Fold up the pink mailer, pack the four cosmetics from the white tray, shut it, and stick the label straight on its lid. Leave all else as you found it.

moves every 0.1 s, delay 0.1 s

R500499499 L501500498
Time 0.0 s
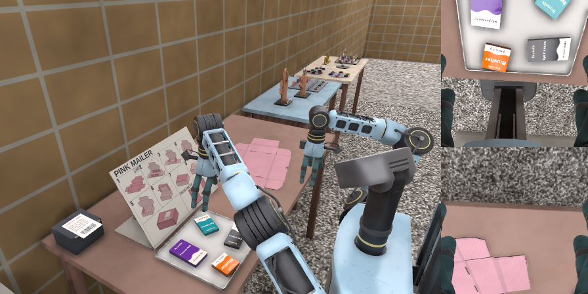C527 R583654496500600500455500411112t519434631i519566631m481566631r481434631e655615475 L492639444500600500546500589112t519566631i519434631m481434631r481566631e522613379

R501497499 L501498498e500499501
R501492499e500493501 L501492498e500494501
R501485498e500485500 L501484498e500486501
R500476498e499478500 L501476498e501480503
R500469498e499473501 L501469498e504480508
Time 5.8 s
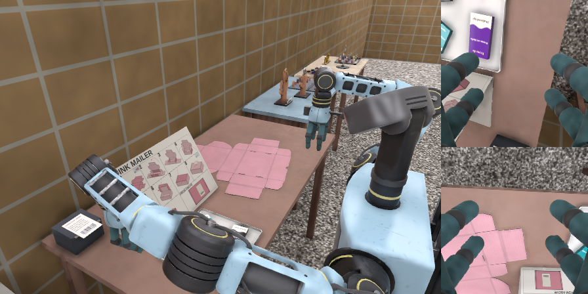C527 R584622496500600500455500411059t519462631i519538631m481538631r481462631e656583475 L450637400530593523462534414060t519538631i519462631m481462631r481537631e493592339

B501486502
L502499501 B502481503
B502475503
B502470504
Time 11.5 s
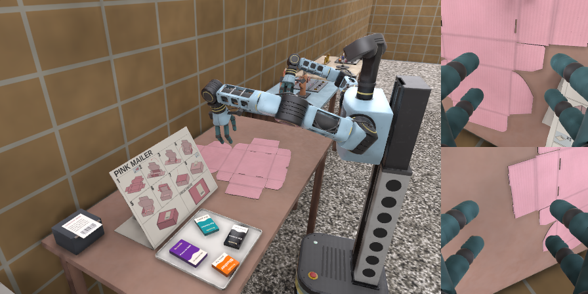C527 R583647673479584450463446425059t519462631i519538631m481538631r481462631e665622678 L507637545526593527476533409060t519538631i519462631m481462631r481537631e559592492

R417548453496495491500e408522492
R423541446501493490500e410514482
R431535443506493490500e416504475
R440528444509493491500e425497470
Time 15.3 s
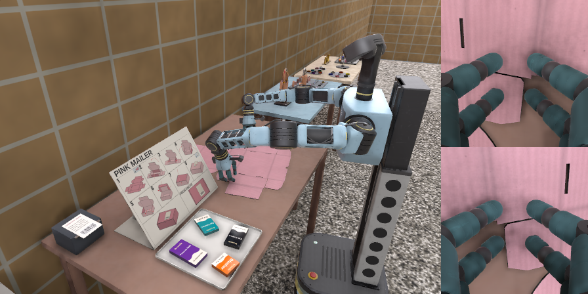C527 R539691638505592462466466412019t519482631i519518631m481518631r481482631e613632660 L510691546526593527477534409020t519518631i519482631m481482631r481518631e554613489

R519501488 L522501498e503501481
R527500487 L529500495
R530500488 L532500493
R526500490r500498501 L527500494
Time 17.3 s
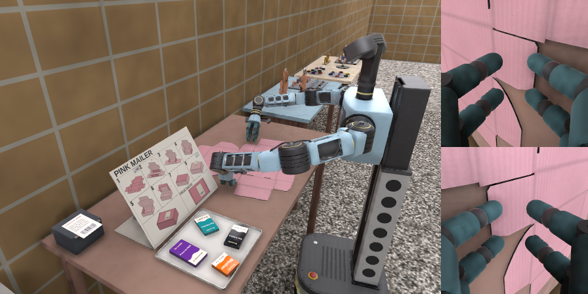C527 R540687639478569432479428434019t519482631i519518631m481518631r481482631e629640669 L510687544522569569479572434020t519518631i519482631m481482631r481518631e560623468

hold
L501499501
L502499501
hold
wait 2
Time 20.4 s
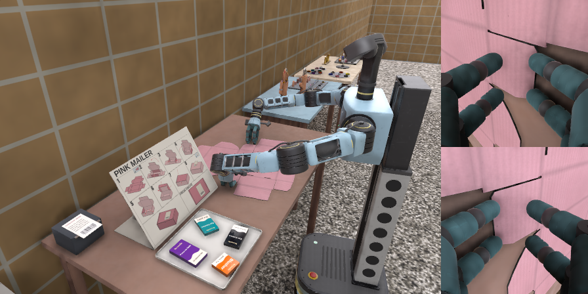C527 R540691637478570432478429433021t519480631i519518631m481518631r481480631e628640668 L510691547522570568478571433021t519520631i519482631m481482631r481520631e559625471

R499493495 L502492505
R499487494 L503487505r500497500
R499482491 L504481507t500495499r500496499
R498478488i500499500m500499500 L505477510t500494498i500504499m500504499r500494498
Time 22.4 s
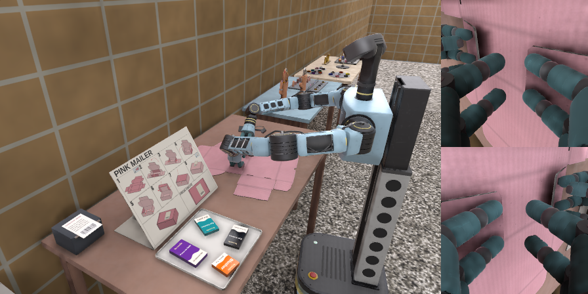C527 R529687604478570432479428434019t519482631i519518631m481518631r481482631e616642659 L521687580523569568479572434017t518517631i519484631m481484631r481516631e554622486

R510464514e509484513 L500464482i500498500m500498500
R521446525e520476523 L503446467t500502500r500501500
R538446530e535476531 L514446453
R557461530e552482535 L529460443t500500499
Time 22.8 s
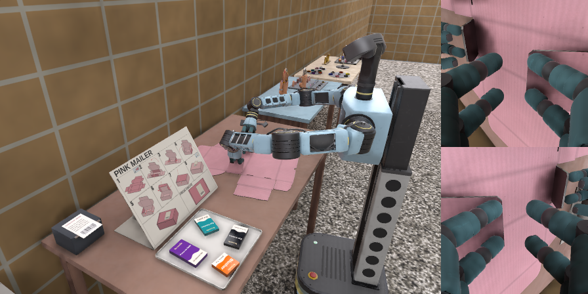C527 R533676609477570432478428434019t519482631i519518631m481518631r481482631e619638663 L521676573522569569479572434020t518519631i519482631m481482631r481518631e555617481

R571482525e565488534 L544482439t500499500
R580502519e573490529 L555502439
R584515514 L561515441
R586523511 L564522442
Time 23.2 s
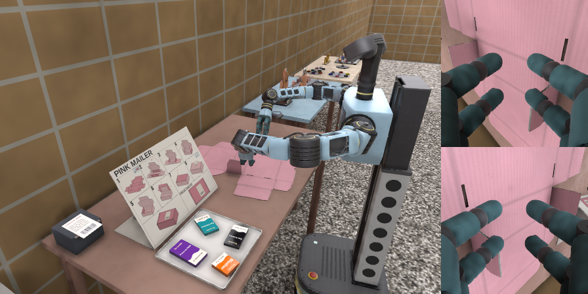C527 R555671617476570432479428434019t519482631i519518631m481518631r481482631e638633674 L534670554521569569478572434020t518518631i519482631m481482631r481518631e565612459

R586526510 L565526443
R585528510 L565528444
R576530508 L559530451
R560532505 L547532463
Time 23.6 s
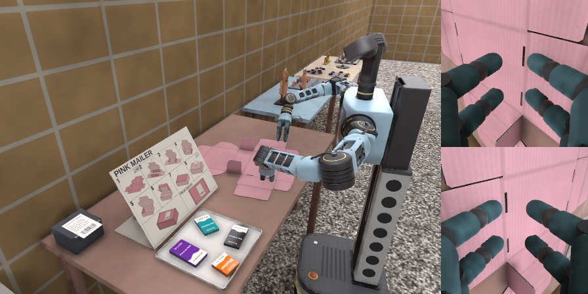C527 R582679621476569432479428434019t519482631i519518631m481518631r481482631e664626678 L554679535521569569479572434020t518518631i519482631m481482631r481518631e583618440

R540527503 L531527476
R521518502 L517518487
R509509501
L503503498
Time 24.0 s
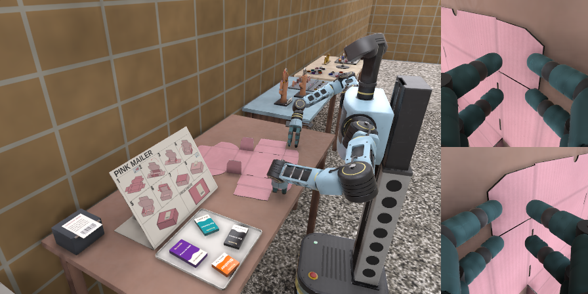C527 R594687622477569432479428434019t519482631i519518631m481518631r481482631e676620676 L564687527522569569479572434020t518518631i519482631m481482631r481518631e597623433

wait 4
L500500500
L500500499
L500500499
hold
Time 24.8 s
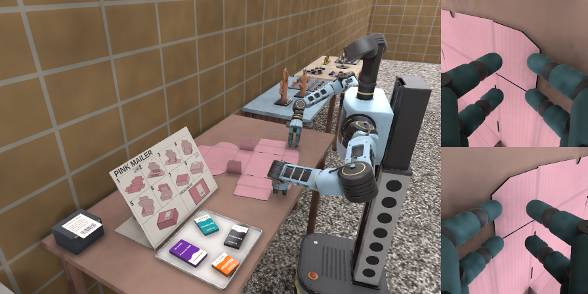C527 R595688622478570432479428434019t519482631i519518631m481518631r481482631e676620676 L564687527522569568478572434020t518518631i519482631m481482631r481518631e597623433

hold
R500507499 L500507501
R498512498 L500513502
R498512497 L501513502
R499507496 L501508503
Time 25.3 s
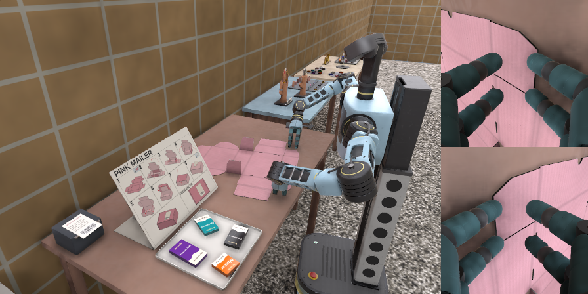C527 R594690621478570432479428434019t519482631i519518631m481518631r481482631e674622676 L564690527522569568478572434020t518518631i519482631m481482631r481518631e595623434

R500503495 L502503504
R500501494 L503501505
R499501494t500499500 L503500506
R498501494 L503500506
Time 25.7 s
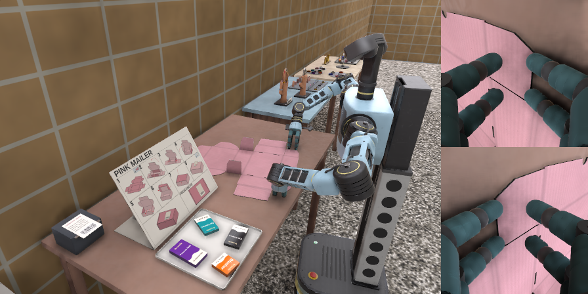C527 R594691620478570432479428434019t519483631i519518631m481518631r481483631e674622677 L564691529522570568478572434019t518517631i519482631m481482631r481517631e594623435

R499501494r500499501
R499500495
R499498495 L502498504
R499495495 L502495504
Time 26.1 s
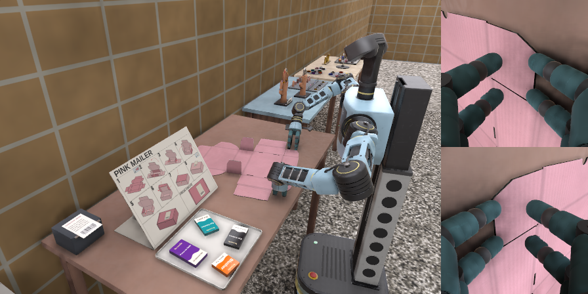C527 R594691620478570432478429433021t519481631i519518631m481518631r481481631e673622677 L564691529522570568478571433021t518519631i519482631m481482631r481519631e593623435

R499490494r500502500 L502490505r500498500
R499485493 L503485506t500497499
R499480491t500505499r500505499 L504480508t500495499r500495500
R498477488r500506499 L505477511t500494498r500494499
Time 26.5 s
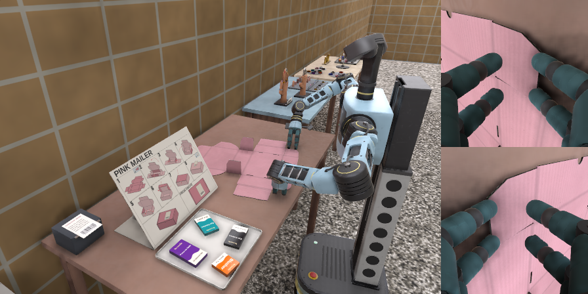C527 R593688619478570433478429433024t519478632i519518631m481518631r481477632e674622676 L564688530522570568478571433024t518522632i519482631m481482631r481522632e594623434

R496476483t500507499r500508499 L507476516t500492498r500492499
R494476478t500508498r500509498 L508476521t500491498
R492478471t500509498 L510478527t500491498r500491499
R490482465r500508498 L512482533
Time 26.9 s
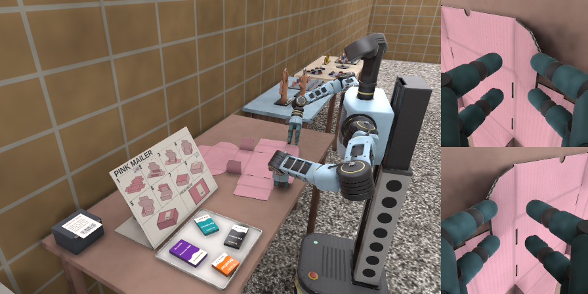C527 R592679616478571433478430432019t519482631i519518631m481518631r481482631e674621677 L565679533521571567478570433019t518517630i519482631m481482631r481517630e593621435

R489488461r500503500 L513488537
R488493459t500497502r500498502 L514492540t500503502r500504502
R488499458t500493503r500494503 L514499540t500506503r500507503
R488506459t500491504r500491504e464521500 L514506540t501509504r500510504
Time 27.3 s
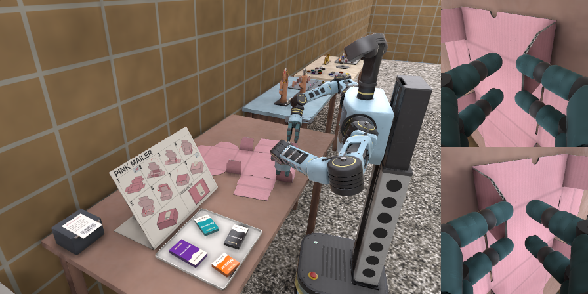C527 R588675604478570432478429433010t519492628i519518631m481518631r481492628e665626678 L569674545522570568478571433011t518509628i519482631m481482631r481508628e584619440

R489514462t500489504r500489504 L513514537t501510504r500512504
R490521465t500487504r500488504 L512521534t501512504r500513504
R492526470t500491502r500489503 L510526529t500509502r500513503
R494528476 L509528523t499503500r500505501
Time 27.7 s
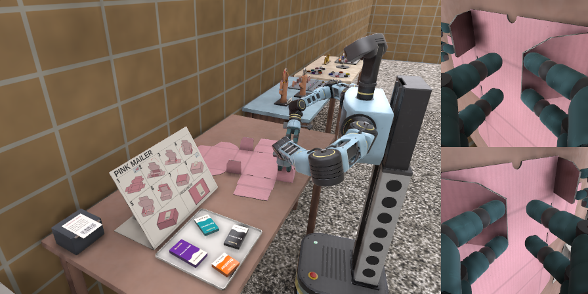C527 R584679592478570432478428434020t519481632i519518631m481518631r481482631e654633677 L573679557522570568479572434020t519519632i519482631m481482631r481518632e573618449

R497528483t500499500r500499500 L508528516t499500499r500501500
R499523490t500502499 L505524509t500498499
R501502499t500503499r500502499 L502503500r500499499
R503478508 L497478491r500499499
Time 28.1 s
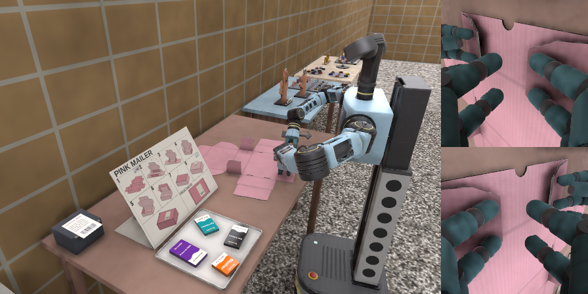C527 R583688587478569432479428434021t519480631i519518631m481518631r481480632e651638676 L575687562523569568479572434021t519519631i519482631m481482631r481520632e569620454

R504455522r500501500 L490456479t500499500r500499499
R504445536r500501500 L483445469
R501453552 L471453457r500499500
R496469566 L460468449
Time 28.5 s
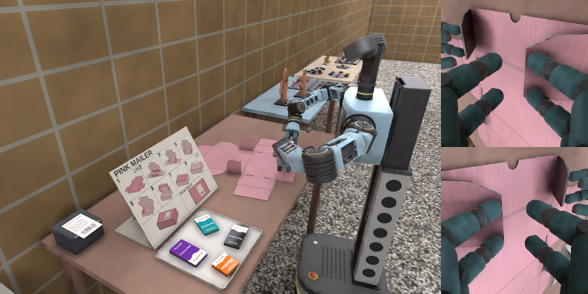C527 R584675595477570432478428434020t519482631i519518631m481518631r481482631e659629678 L571674555522570568479572434020t519518631i519482631m481482631r481519631e579618444

R491490574 L451490445
R487507578 L445508443
R485518580 L443519443
R484524580 L442524443
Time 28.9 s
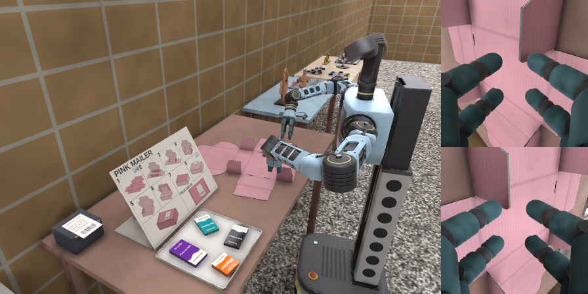C527 R581672618478569432478428434020t519482631i519518631m481518631r481482631e666625678 L555671538522569569479572434020t519518631i519482631m481482631r481518631e586620439

R485527580 L443527444
R486529576 L445529446
R489531562 L455532456
R492531544e482509500 L467531468
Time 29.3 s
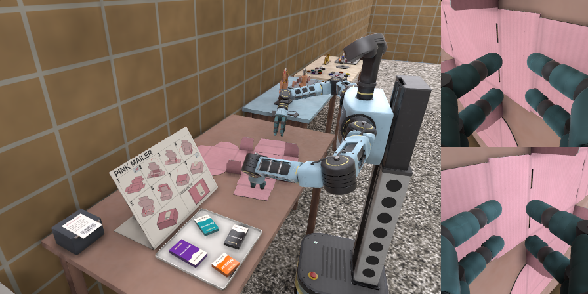C527 R576680643478569431479428434020t519482631i519518631m481518631r481482631e663628678 L536680520523569569479572434020t519518631i519482631m481482631r481518631e583621441

R495523525e487505500 L482523482
R498512512e493503500 L492513491e493500507
hold
hold
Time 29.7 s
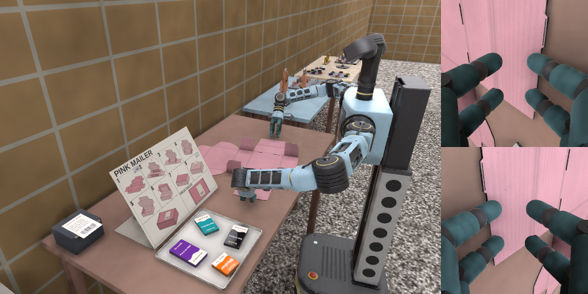C527 R574687652478569431479428434020t519482631i519518631m481518631r481482631e660630678 L529687514523569569479572434020t519518631i519482631m481482631r481518631e580622442

hold
hold
R501500500
R501504500 L501503500
R500512499 L501510501
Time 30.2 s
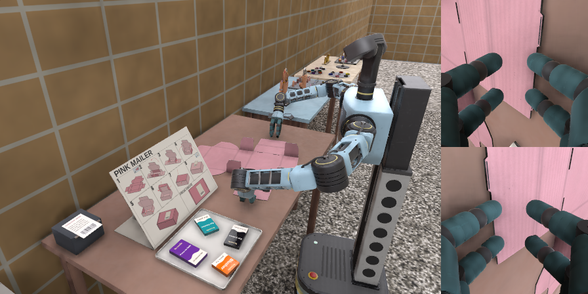C527 R574687652478570432479428434020t519482631i519518631m481518631r481482631e660630678 L529688514522570568478572434020t519518631i519482631m481482631r481518631e580622443

R499514498 L502513502
R499511497 L502510503
R499505497 L502505504
R500501495 L502501505
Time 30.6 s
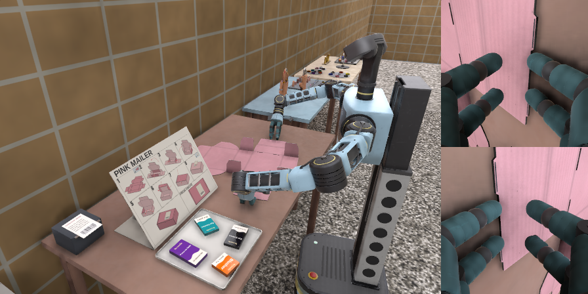C527 R574691652478569432479428434019t519483631i519518631m481518631r481483631e659631677 L529691515522569568478572434020t519518631i519482631m481482631r481518631e579622444

R499501494r500499500 L503500506
R499500493 L502500506
R499500494r500498500 L502500505
Rt500498501
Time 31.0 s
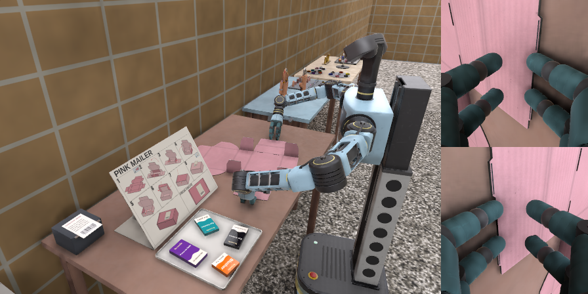C527 R573691650478570432478428434019t519483631i519518631m481518631r481483631e659631677 L530691516522570568478572434020t519518631i519482631m481482631r481518631e579622444

hold
Rr500499501
hold
Lt499499500
hold
R499498496 L502497503
R499494495t500500501r500500501 L502493504
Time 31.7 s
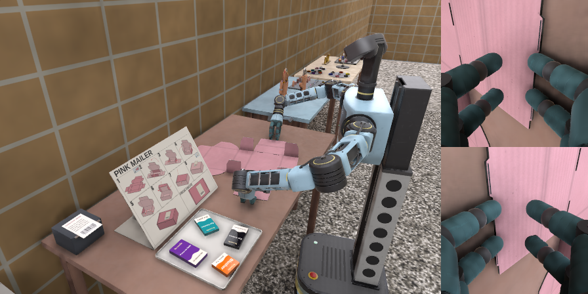C527 R573691650478570432478429433020t519481631i519518631m481518631r481481631e659631677 L530691517522570568478571433020t518519631i519482631m481482631r481519631e579622444

R499488495 L502488505
R499483494t500502500r500502500 L502482505r500497500
R499475492t500504499r500504499 L504476506t500496499
R499470490t500505499r500505499 L505470509t500495499r500495499
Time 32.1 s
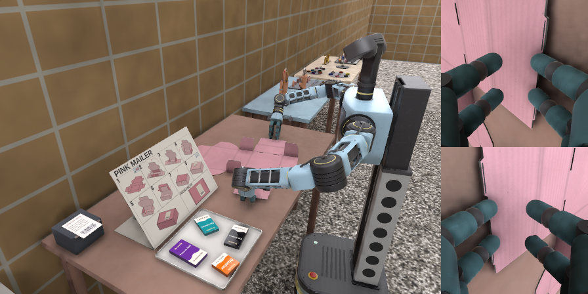C527 R573687649478570432478429433024t519478633i519518631m481518631r481478632e659630678 L530687517522570568478571433023t518521632i519482631m481482631r481521632e580621443

R497464485t500506498r500506498 L506465513t500494499
R495461481t500506498r500506498 L507461518t501494499r500494499
R493457474t500506498r500506498 L509457525t501495499
R491455467 L511455532t501496499
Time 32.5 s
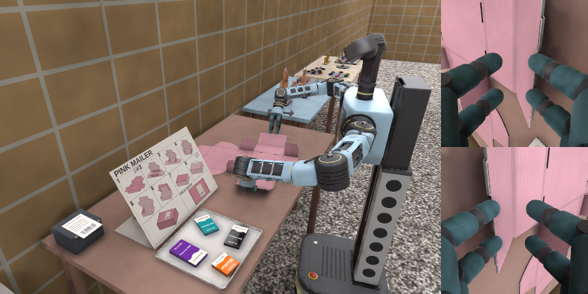C527 R572676645478570432478429433019t519482631i519518631m481518631r481482631e660628678 L531676521522570568478571433019t518517631i519482631m481482631r481517631e581619442

R489456459t500500501r500501500 L513456540t500501500r500501500
R487461452t500498501r500498501 L516461546e487487511
R485473446t500497501 L518473552t500503500e482485516
R484485445e472503497 L518485554t500502500e479488520
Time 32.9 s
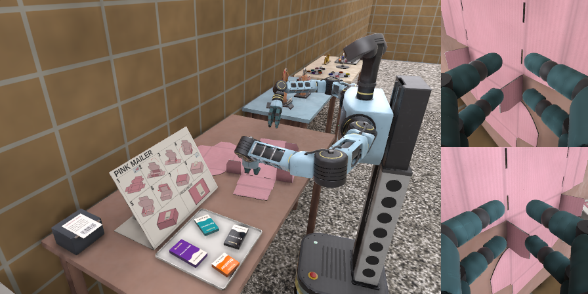C527 R567662632478570432478429433018t519483631i519518631m481518631r481484631e655627678 L536662535522570568478572434018t519517631i519482631m481482631r481517631e578615445

R485501450 L517501550r500501500
R488514457 L514514542
R492526469 L511526530
R495533479 L508533520
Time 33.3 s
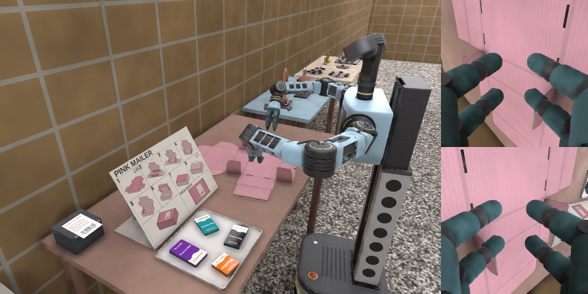C527 R562663616478570432478428434019t519482631i519518631m481518631r481483631e647630677 L541663550522570568478572434020t519518631i519482631m481482631r481518631e571614451

R497538488502500500500 L506539511499500501500
R499542493504500499500 L504543506496500501500
R500544496506500499500 L502544503494500502500
R500542498507500498500 L501543502493500503500
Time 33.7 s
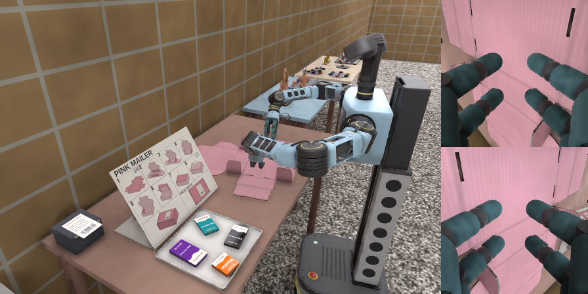C527 R561676612479571433478430432019t519482631i519518631m481518631r481482631e644634675 L542675554522571567478570432020t519518631i519482631m481482631r481518631e568617455

R501537499508500498500 L501537500493499503500
R501529501507500498500 L501530498493499502500
R502519501505500499500 L501518498
L501509498497500501500
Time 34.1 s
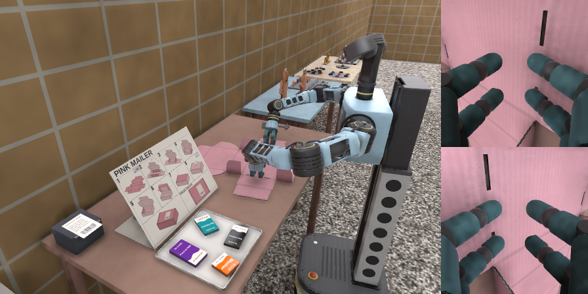C527 R561687612480576438477435427019t519482631i519518631m481518631r481482631e642637674 L542686555520576562477565428020t519518631i519482631m481482631r481518631e566618457

L501503499
hold
hold
R504494511499501500500 L497494489502500500500
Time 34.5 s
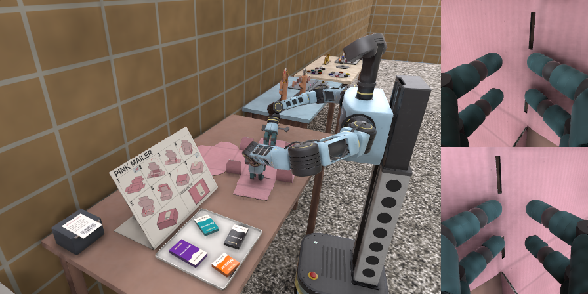C527 R561689612481578440476437426019t519482631i519518631m481518631r481482631e642637674 L542689554520578560476563426020t519518631i519482631m481482631r481518631e565618458

R508489523497501501500 L493489476503500499500
R513486538496501502500e525486508 L488486461505500499500
R516485548495500502500 L485486451505500499500
R518489555495500502500 L483490445505500499500
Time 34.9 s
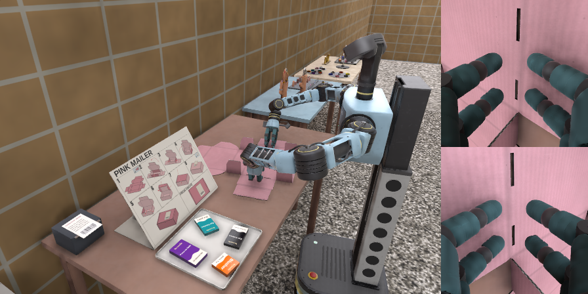C527 R564685622479575437477434429019t519482631i519518631m481518631r481482631e649633676 L539685544520575563477566429020t519518631i519482631m481482631r481518631e571619451

R519494558495500501500 L482494442505501498500
R519498559496500501500 L482498440504501498500
R519501558496500501500 L482501441504501498500
R517507550497499501500 L485508448503500499500
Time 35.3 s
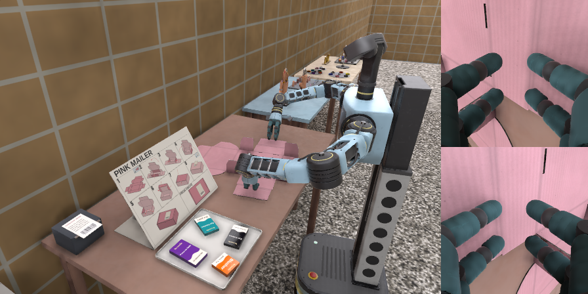C527 R570684641478571434478430432019t519482631i519518631m481518631r481482631e658630678 L532684525522571567478570432020t519518631i519482631m481482631r481518631e578621444

R514514540497500501500 L488514459503500499500
R509520525 L493520474
R504521512 L497521487
R502516504 L499516496
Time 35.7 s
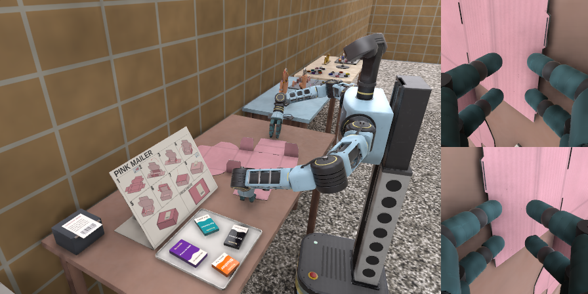C527 R574688651477569432478428434019t519482631i519518631m481518631r481482631e660630678 L529688515523569569479572434020t519518631i519482631m481482631r481518631e580622443

hold
hold
Rt500499500
R501501499
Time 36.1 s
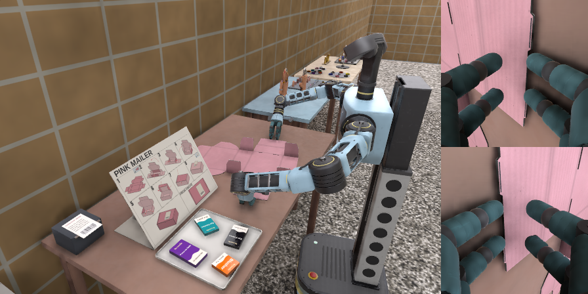C527 R574691652477569432478428434018t519484631i519518631m481518631r481484631e659632677 L529691515523569568478572434019t519517630i519482631m481482631r481517631e579623444

Rr500498500 Lt500501501
R500500497t500498500 L502500502r500502501
R499500494t500497500r500497500 L502500504
R498500492t500497501 L503500507t499502501r500503501e497498502
R497500491r500497501 L503500508e497497502
R498501492 L503500508e497496502
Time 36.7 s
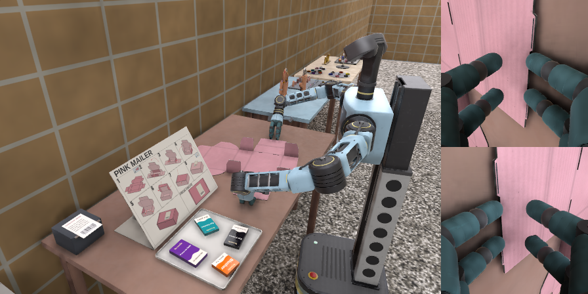C527 R573691650477570432478428434019t519482630i519518631m481518631r481482630e659632677 L529691516523569568478572434019t518517631i519482631m481482631r481517631e578623444

Lr500503501e498500502
R499501495500499500500t500498501
hold
hold
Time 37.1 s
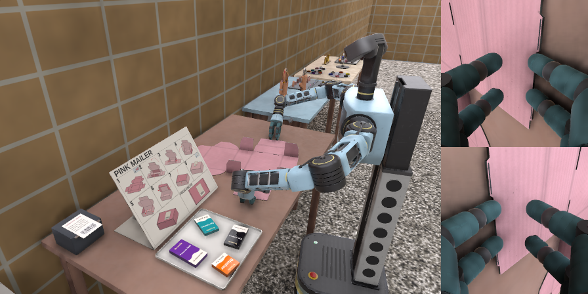C527 R573691650477570432478429433020t519481631i519518631m481518631r481481631e659632677 L530691517522570568478572434021t518519631i519482631m481482631r481519631e578622444

Lt501500500
Rt500500501r500500501 Lr500500501
R499501496 L502500504t501499500
R499499495r500501501 L502499504
R499497495 L502497504501500500500
R499495494t500501500 L502495504t500498500r500499500
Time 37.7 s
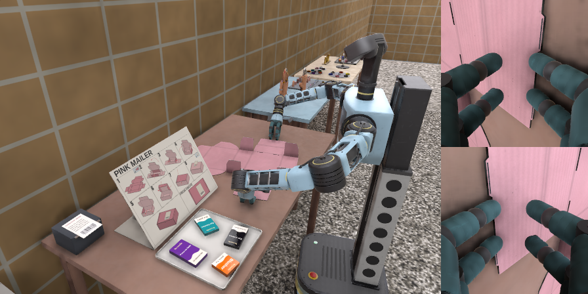C527 R573691650478570433478429433021t519480632i519518631m481518631r481480632e659632677 L529691517522570568478571433022t519520632i519482631m481482631r481520632e578622444

R499493494 L503492505t500497499
R499491494t500503499r500504499 L503491505t500496499r500496499
Rt500505498r500505499 L503492505t500494499
R500495495t500506498r500506498 Lt500493498r500494498
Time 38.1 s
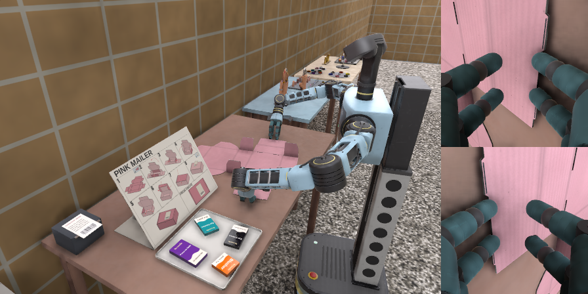C527 R573689649478571433478429433024t519478633i519518631m481518631r481478632e659631677 L530689517522570568478571433024t519522632i519482631m481482631r481522632e579622443

Rt500507498r500507498 Lt500492498r500493498
Rt500507498r500507498 Lt500492498r500492498
Rt500507498r500508499 Lt500492498
Rt500507498r500508499 Lt500492498r500492498
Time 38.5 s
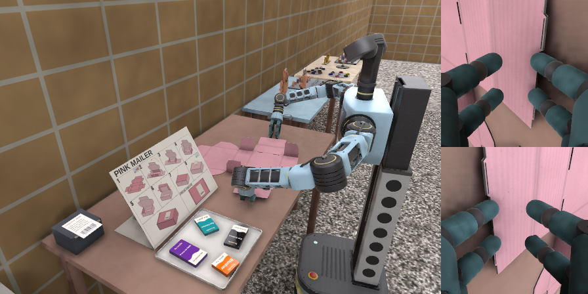C527 R573688649478571433478429433022t519480631i519518631m481518631r481480631e659631677 L530688517522570568478571433022t519521631i519482631m481482631r481521631e579622443

Lt500492498
R499500494r500507499 Lt500492498r500492498
Rt500506499 Lt499492498
R499497493 L503496505
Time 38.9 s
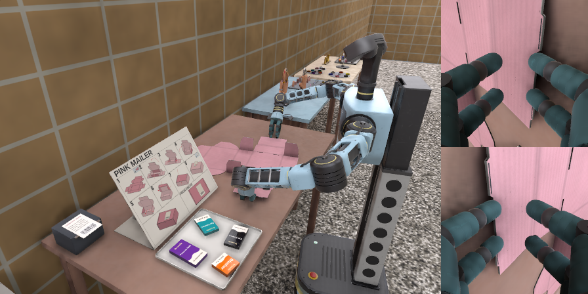C527 R573688650477571433478429433020t519482631i519518631m481518631r481482631e659631678 L530688517522570568478571433021t519519631i519482631m481482631r481519631e579622443

R498490492 L503490507t499492498
R498483490 L504482509r500493499
R497477488r500506499 L504476511t500493499
R496472485 L505471514
